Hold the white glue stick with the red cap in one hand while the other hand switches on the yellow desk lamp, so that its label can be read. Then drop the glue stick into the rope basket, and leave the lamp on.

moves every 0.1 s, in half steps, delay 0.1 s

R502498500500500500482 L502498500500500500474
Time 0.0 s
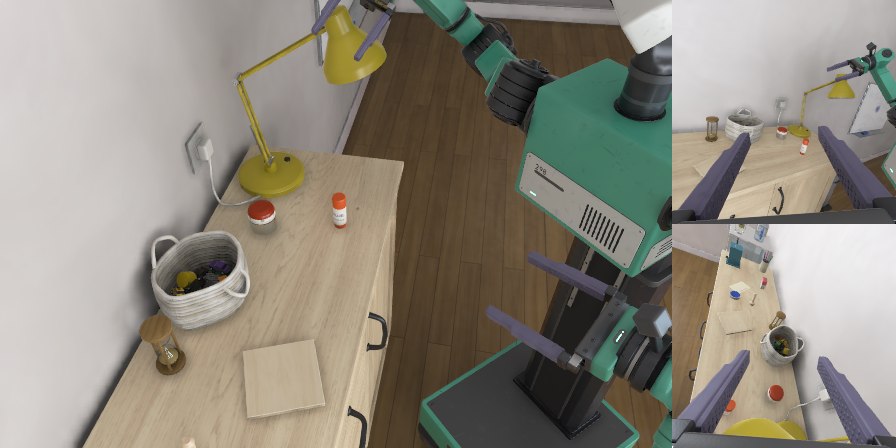C545 R499621486444550434417462542080e579646522 L554639361430507571566470568080e630689350

R504496497500504498500 L498500511498502500500
R503492493497512496500 L489502527496504501500
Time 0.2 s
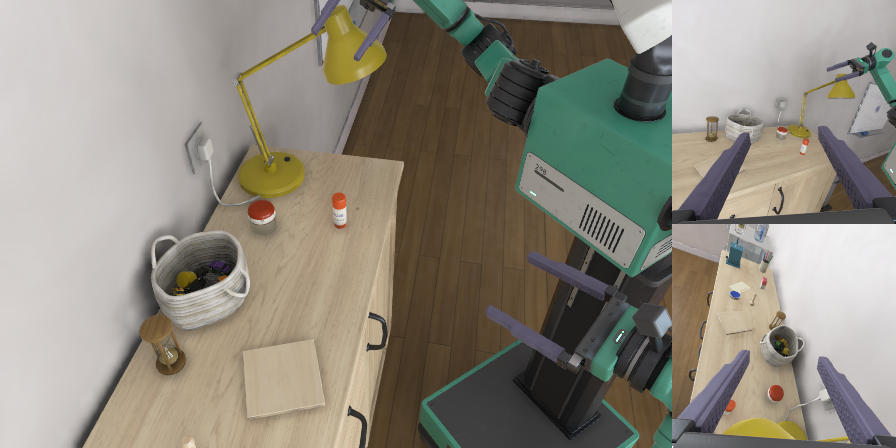C545 R499621486444550434417462542077e579646523 L554639362430507571566470568080e630689350

R504490489495522495500 L476504545494504501500
R504488487495530493500 L466504559493506503500
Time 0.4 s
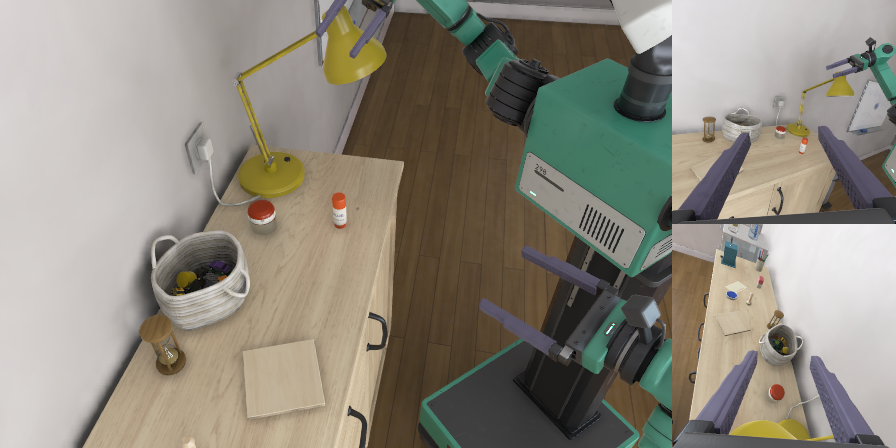C545 R499620486441550437419464547062e580645523 L552639365431508572568471568080e630689350

R505492485494534491500 L462504568493508503500
R507498482494534489500 L460506571492508501500e467502510
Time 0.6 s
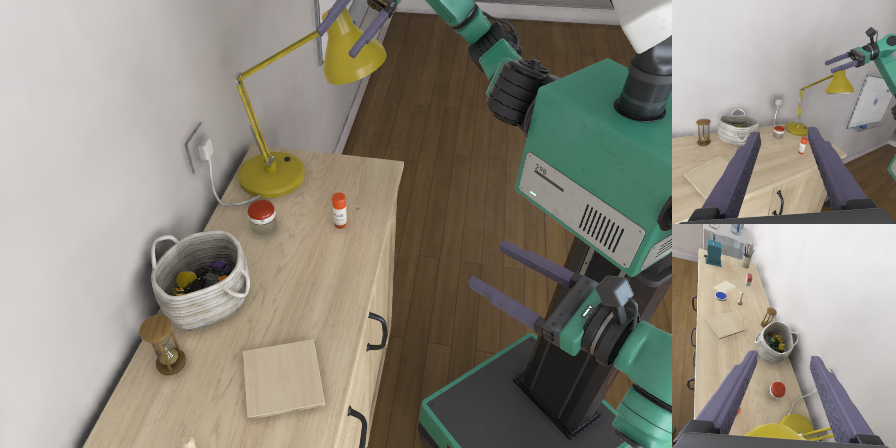C545 R499619484435551443425468557062e582645523 L548640372433510574570474567054e628690350

R505506483492534489500 L460506571492508501500
R505512485492534491500 L462504570491508504500
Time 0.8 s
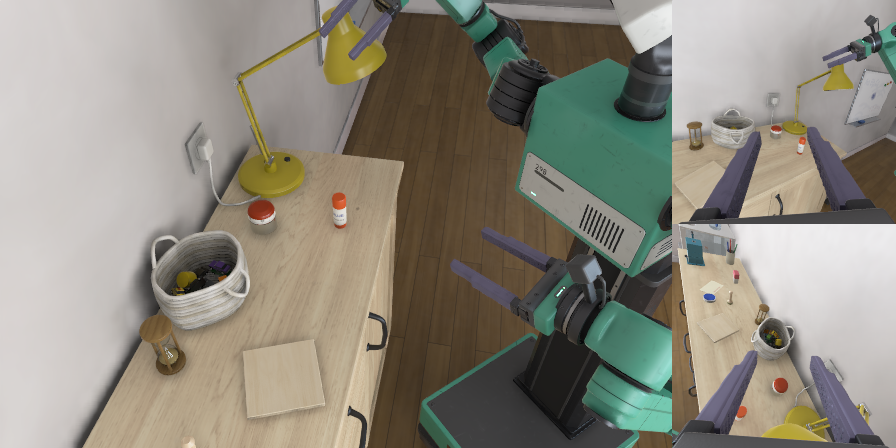C545 R500619482430552451432472567062e585644523 L543641380435512575572476565054e624690351

R506516489494534491500e518500499 L462506570490506502500
R506518491494534491500e504506499 L462506570490506502500
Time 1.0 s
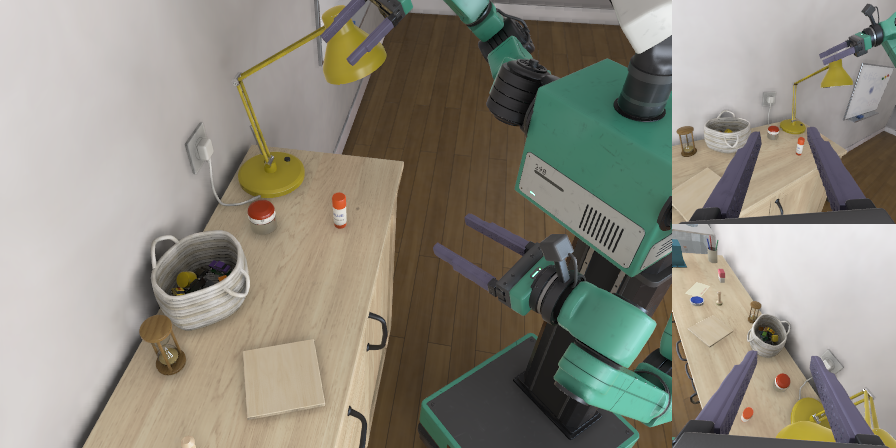C545 R500621481426554459440476577062e588643522 L539641388438514577574479564054e620689352

R504520491492534489500e492502500 L461506573492508501500
R504522491492534489500e488498500 L458506571493508503500
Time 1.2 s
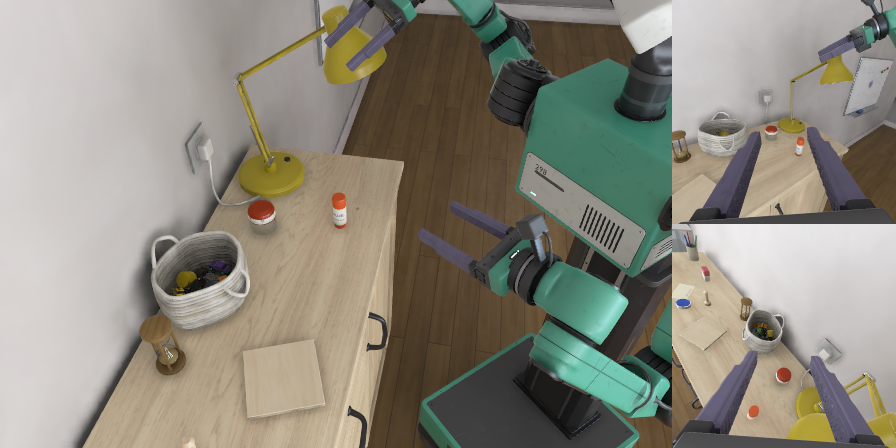C545 R500623480423555467450480584062e589643522 L534642395440517578576482563054e616689352

R505522493494534489500e491496504 L460506571491508504500
R505520495494536491500 L462506570490508502500
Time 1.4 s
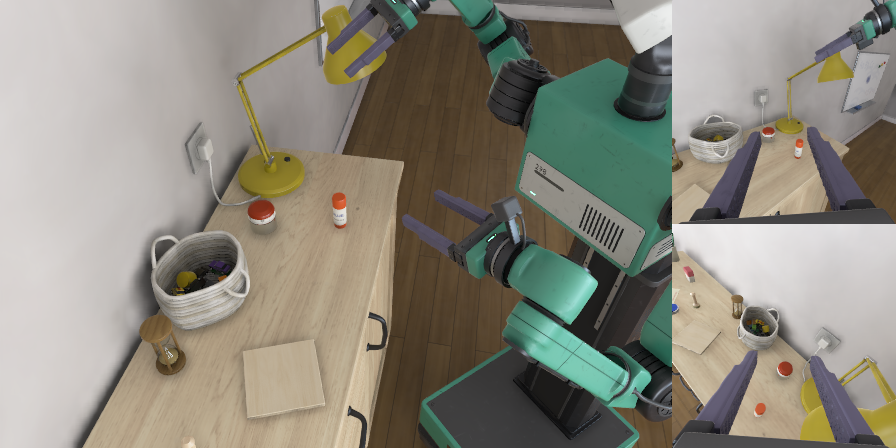C545 R500626479422558476460484590062e588643522 L530643403442518579578484561054e611688354

R507522497494536491500 L462504570492508501500
R507522497494534489500 L462504570492508501500e452484527
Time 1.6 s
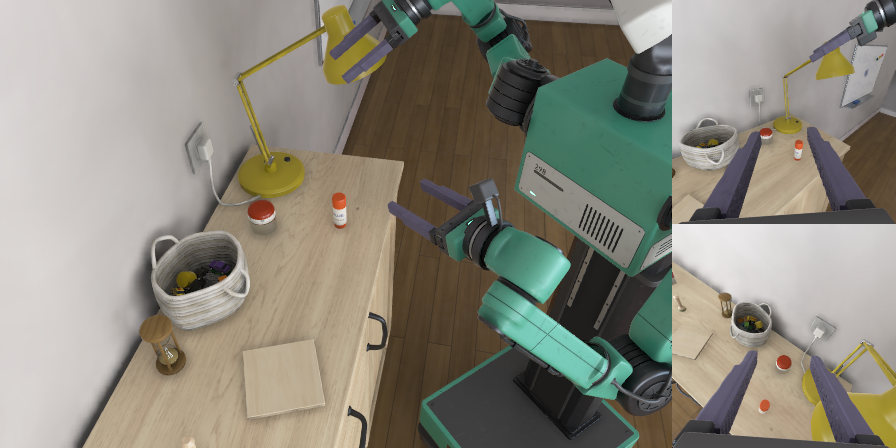C545 R501628479421560485472488595062e587642523 L525644411444521581580487559054e606686355

R507522497492534489500 L462504570491506504500e453482531
R507524497492534489500 L460506571491506504500e455480529
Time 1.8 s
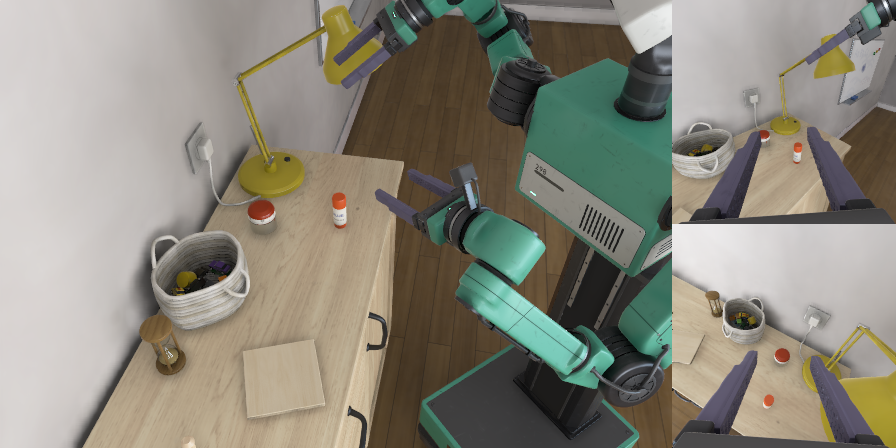C545 R501631478423563494484491598062e587638523 L521644419447523582582489556054e601684358

R507524497494534489500 L460506571492508501500e455476529
R507524497494534491500e478456500 L460504571492508501500e455472531
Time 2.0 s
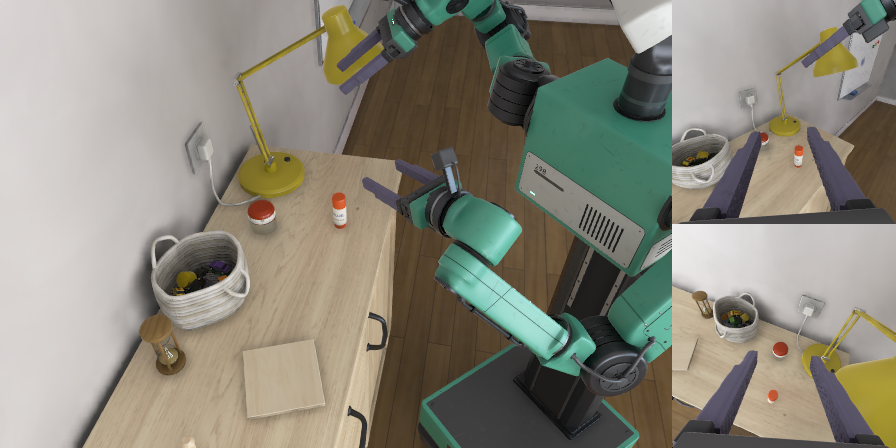C545 R502634478425566502497494600062e585635524 L516645426449525582583492555054e596682361

R507524497494534491500 L462504570490508502500
R509524496492534489500 L462506570491506504500e457462518
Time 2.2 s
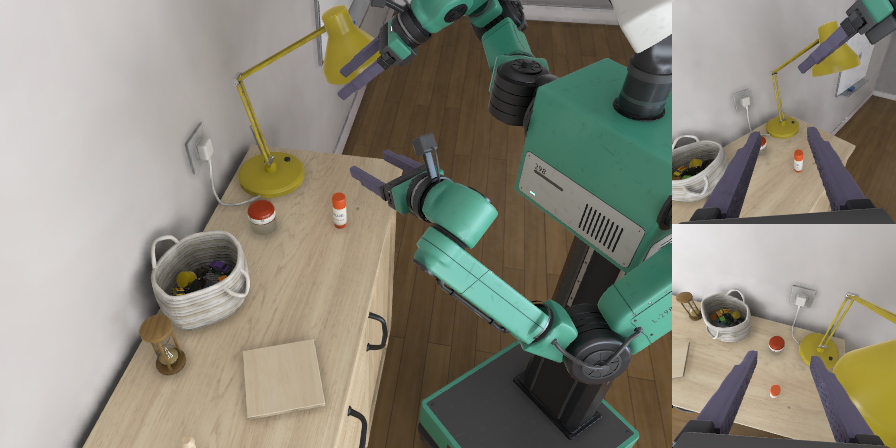C545 R502637478428569510509496599062e583630524 L512646434452528583585494552054e591679364

R509524496492536489500 L462506570493506503500e455454509
R509524496494536491500 L460506569492508501500e454446507
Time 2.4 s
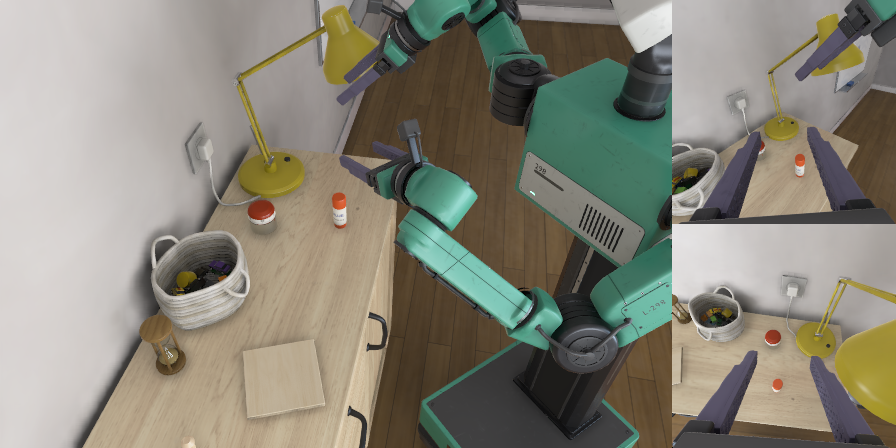C545 R503639478432572517522498598062e579626524 L507647442453530583587497550054e586675367

R507520497495530493500e464470493 L466504559492506501500e459448508
R506514499495522493500e480472492 L474502546494504503500e469456508
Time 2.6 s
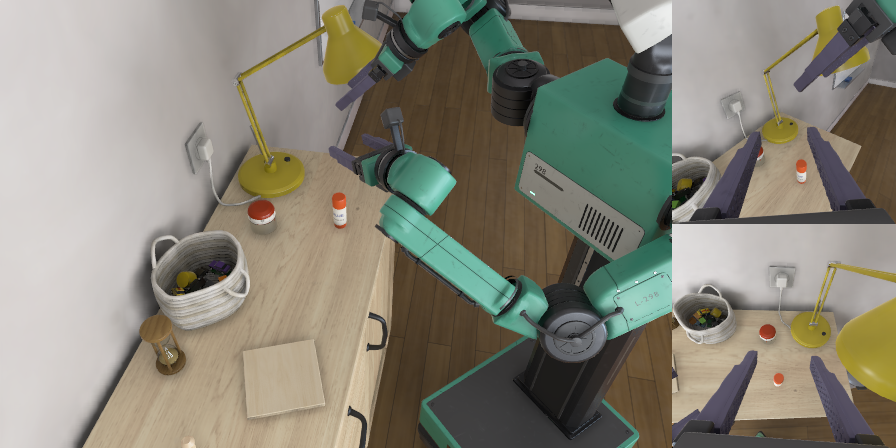C545 R503642477437574524534499594062e573624523 L503648449456533584588498547054e581669367

R508508499497514494500e487482494 L487500527e483472505
L498498511
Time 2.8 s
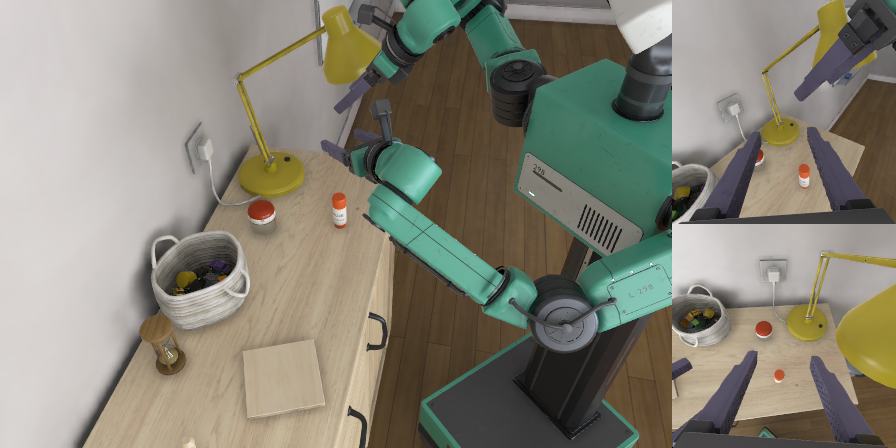C545 R503644477441576527541500591062e571620522 L500648454457534584589500546054e578665368

L502498502500500500500
L504498497
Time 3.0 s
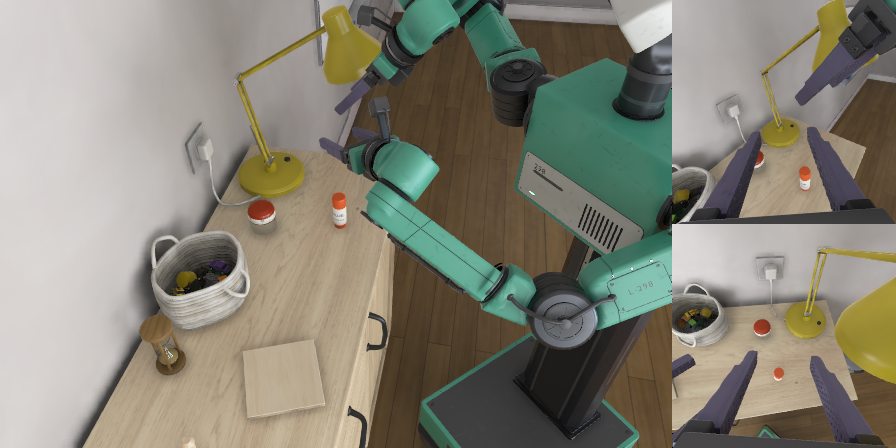C545 R504644477442577528543500591062e570619522 L500648454457534584589500546054e577663368

hold
R502498500
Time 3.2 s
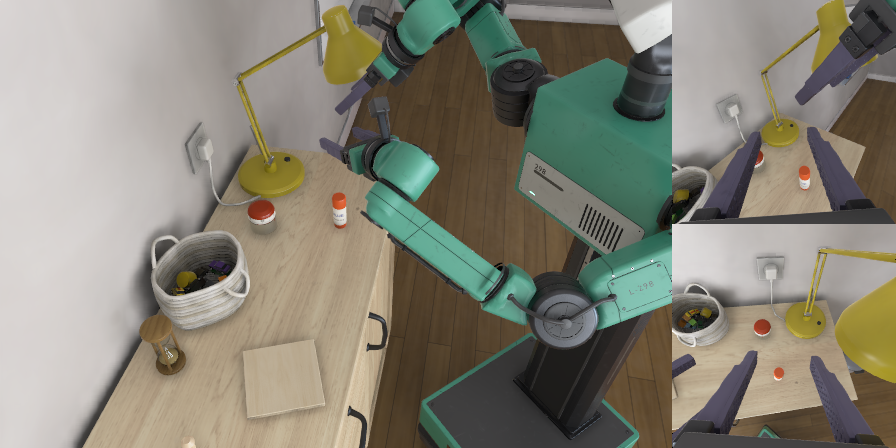C545 R504644477442577527542500591062e570619522 L500648454457534584589500546054e577663368

hold
R506496499 L506496499
hold
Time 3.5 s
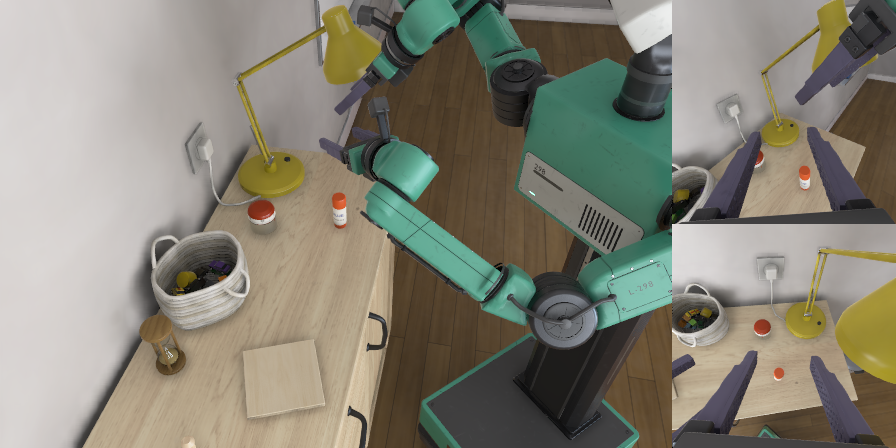C545 R504644477442577527542500591062e570619522 L500648454457534584589500546054e577663368

hold
hold
